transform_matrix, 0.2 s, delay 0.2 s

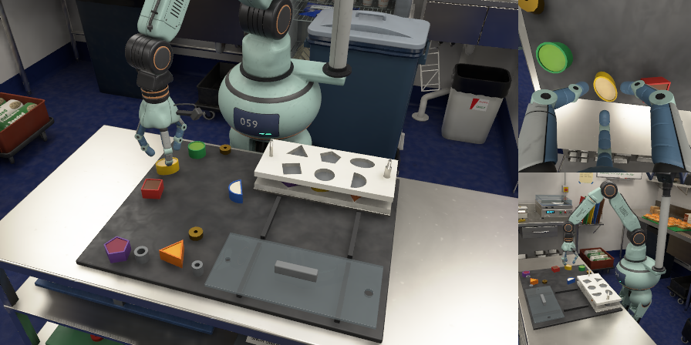R 442 -121 66, -1 1 -100, 92 -38 -1, 54, tips 0 -35 146, 30 18 147, -31 18 147. Base. Camera 1255 361 711, -76 -23 -61, -29 96 0
matrix: 0.384 0.923 -0.009 0.442 0.923 -0.384 0.009 -0.121 0.004 -0.012 -1.000 0.066; gripper: 0.054; thumb: 0.000 -0.035 0.146; index: 0.030 0.018 0.147; middle: -0.031 0.018 0.147
base: 0.000 0.000 0.000

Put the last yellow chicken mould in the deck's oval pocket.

matrix: 0.384 0.924 -0.007 0.442 0.924 -0.384 0.004 -0.121 0.001 -0.008 -1.000 0.061; gripper: 0.055; thumb: 0.000 -0.035 0.147; index: 0.031 0.018 0.147
